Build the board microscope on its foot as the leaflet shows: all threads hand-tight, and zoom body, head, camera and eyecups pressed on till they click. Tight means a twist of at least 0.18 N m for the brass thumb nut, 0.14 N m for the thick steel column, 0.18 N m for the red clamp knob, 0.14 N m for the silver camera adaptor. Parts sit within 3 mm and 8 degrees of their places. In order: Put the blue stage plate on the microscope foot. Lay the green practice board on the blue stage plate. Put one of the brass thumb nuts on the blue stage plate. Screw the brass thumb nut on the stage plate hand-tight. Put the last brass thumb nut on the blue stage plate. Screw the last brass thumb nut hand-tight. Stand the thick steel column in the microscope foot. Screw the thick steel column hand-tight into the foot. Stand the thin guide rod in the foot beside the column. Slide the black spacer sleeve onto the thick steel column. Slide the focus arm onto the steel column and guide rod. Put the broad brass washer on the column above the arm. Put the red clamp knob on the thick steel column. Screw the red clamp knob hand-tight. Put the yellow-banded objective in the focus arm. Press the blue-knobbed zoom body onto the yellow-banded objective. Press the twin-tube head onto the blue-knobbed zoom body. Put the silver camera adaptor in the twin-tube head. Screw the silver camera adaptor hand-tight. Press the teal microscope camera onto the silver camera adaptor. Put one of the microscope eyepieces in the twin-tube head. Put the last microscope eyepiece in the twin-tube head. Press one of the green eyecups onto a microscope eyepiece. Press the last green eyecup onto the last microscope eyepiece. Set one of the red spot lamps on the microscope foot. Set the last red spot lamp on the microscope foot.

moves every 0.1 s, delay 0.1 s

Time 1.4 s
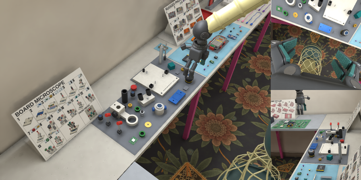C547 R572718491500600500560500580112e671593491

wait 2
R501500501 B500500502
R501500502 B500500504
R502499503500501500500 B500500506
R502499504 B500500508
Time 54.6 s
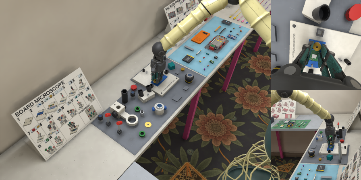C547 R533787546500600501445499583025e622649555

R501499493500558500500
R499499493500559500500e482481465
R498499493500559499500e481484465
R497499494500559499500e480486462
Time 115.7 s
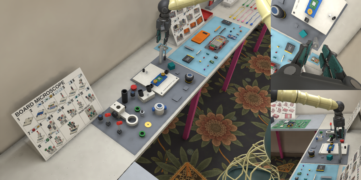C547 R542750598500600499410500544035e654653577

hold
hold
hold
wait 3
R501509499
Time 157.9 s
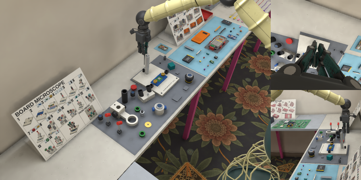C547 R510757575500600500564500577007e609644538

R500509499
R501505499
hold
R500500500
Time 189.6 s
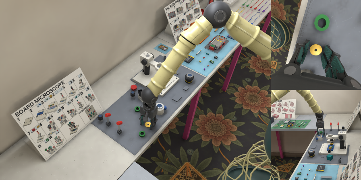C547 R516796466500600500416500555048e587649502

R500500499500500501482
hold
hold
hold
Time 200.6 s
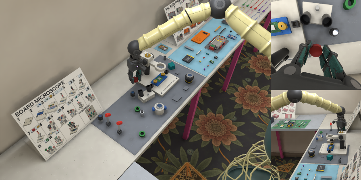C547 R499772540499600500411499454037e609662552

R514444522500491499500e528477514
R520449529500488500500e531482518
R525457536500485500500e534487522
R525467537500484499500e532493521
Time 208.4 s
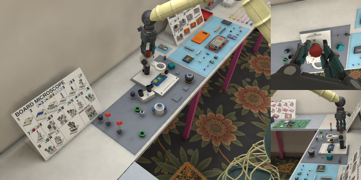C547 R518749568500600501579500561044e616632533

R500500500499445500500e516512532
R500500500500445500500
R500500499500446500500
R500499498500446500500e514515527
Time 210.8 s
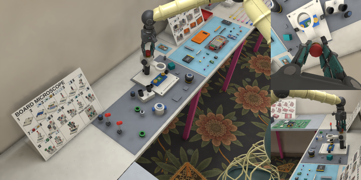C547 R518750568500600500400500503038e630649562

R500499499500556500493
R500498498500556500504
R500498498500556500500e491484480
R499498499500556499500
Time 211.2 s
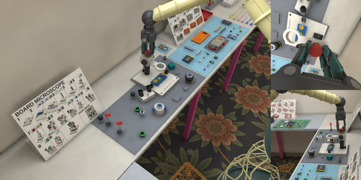C547 R518750568499600500436500577038e627642554

R499498499500558499500
R499498499500558499500e487485475
R499499499500558500500
R499499499500559500500
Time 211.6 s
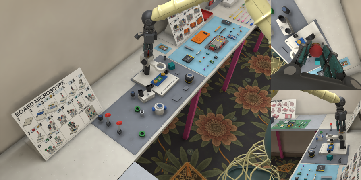C547 R518750568500600500517500598038e621635543

R499499499500559500500
R499499499501559499500e484491470
R499499500501558499500
R499499500500558500500
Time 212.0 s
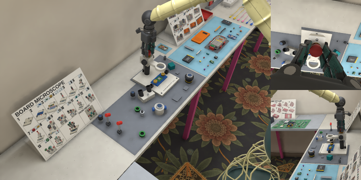C547 R518750568500600500587500549038e614631530

R500499500501559500500
R500499500501559499500
R500499500501559499500
R500499500501559499500
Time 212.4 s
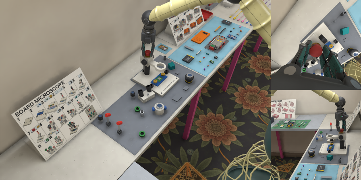C547 R518750568499600499593500463038e606630515

R500499500501558499500e481505467
R500499500501558499500
R501499500500559499500
R501498499500559499500
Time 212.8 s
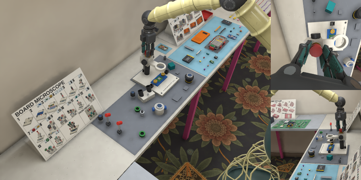C547 R518750568499600500531500405038e598633501

R501498499500559499500
R501498499500545499500
R501498499500522499500
hold
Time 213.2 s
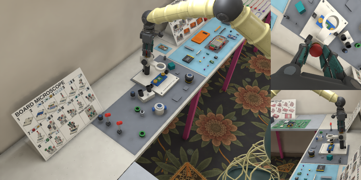C547 R518749568499600500458500409038e593637491

hold
R501498499500500499515
R501498499500496499507
R501499499500476499500e508493513
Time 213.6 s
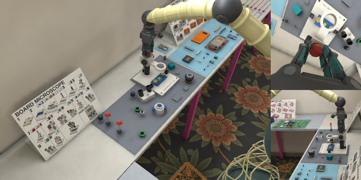C547 R518749568499600500458500409047e593637491

R500500500500455500500
R500500501500445500500
R500500500500443500500
R500499499500442500500
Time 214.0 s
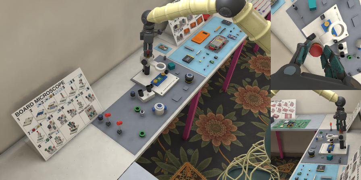C547 R518749568500600500523500403045e599632502

R500499499499443501500
R501500499499443500500e520495535
R500499500500443500500
R500499500500443500500
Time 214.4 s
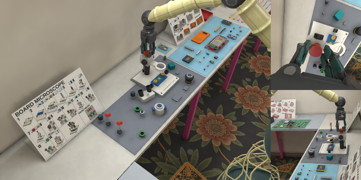C547 R518749568500600500589500455045e607630516

R500499499499443500500
R500499499499443500500
R500500500499443501500e519506534
R500500500500443501500
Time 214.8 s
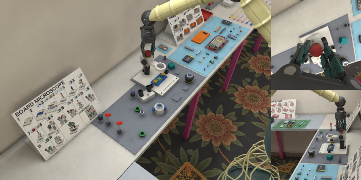C547 R518749568500600500592500538045e615631530

R501500500500444500500
R500499499500443500500e516512532
R500500499500443500500
R501500500500444500500
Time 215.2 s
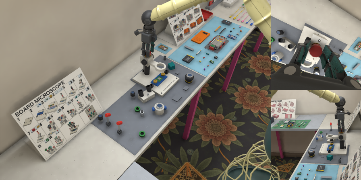C547 R518749568500600500531500595045e621636543

R500500499499443500500
R500499499499442500500
R500500500500443501500e512517526
R500500499500443501500
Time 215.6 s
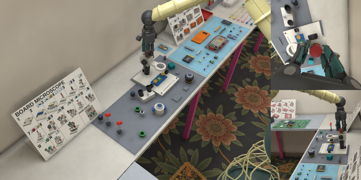C547 R518749568500600500448500585045e627643554

R500500499500443500500
R500499499500444500500e509518519
R500499499500445500500
R501500500500446500500
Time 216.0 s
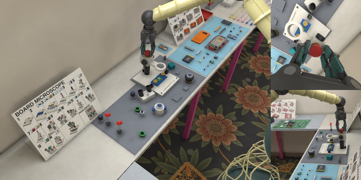C547 R518750568500600500401500517045e630650562

R500500500500447500500
R500500499500464500500
R500500499500486500500e503507506
hold
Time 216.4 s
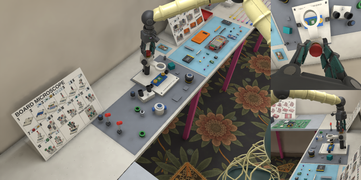C547 R518750568500600501410500456045e632654566

hold
R500499499
hold
hold
R500499499
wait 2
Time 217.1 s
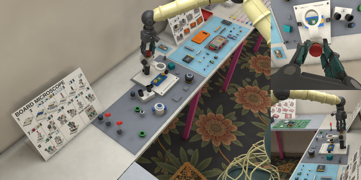C547 R518750568500600500410500456045e632655566

R500499499500522500489
R500499499500545500500
R500498498500554500500
R500498498500555500494e494485486
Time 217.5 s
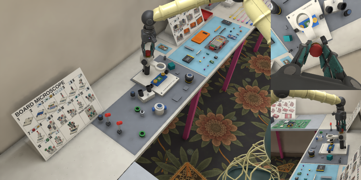C547 R518750568500600500400500507037e630650562

R500498499500555500500
R500498499500556500500
R499498498500557500500
R499498498501558499500e489484478
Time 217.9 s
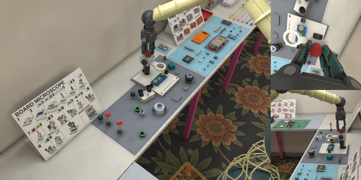C547 R518750568499600500439500579037e627643555

R499498498500559499500
R499498499500559500500
R499499499501558500500
R499499499500558500500
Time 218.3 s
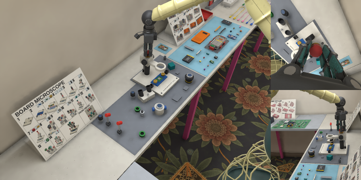C547 R518750568500600500523500597037e621636544

R499499499500559500500
R499499499500559499500e484490469
R499499499500559499500
R499499499501559499500
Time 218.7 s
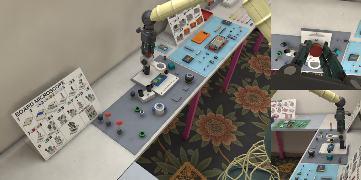C547 R518750568499600499590501544037e615631531

R499499499501558499500e482495466
R499499499501558499500
R500499499500559499500
R499499499500559499500
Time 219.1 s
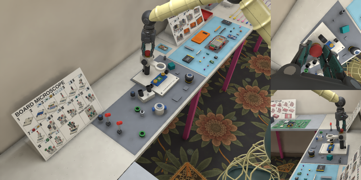C547 R518750568499600499591501458037e607630516

R499499499501558499500
R499499499501558499500e481506467
R499499499500559499500
R500498499500558499500
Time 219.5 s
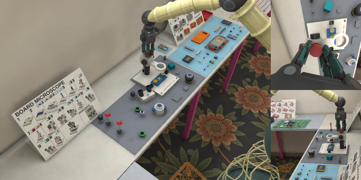C547 R518750568499600500524500403037e599632502

R500498499500558499500
R499498499500558499500
R499498499501543500500
R499498499501520500500
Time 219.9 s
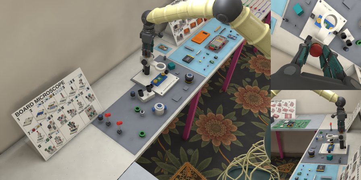C547 R518749568499600500448499414037e592637491

hold
hold
R500499499500500500500
hold
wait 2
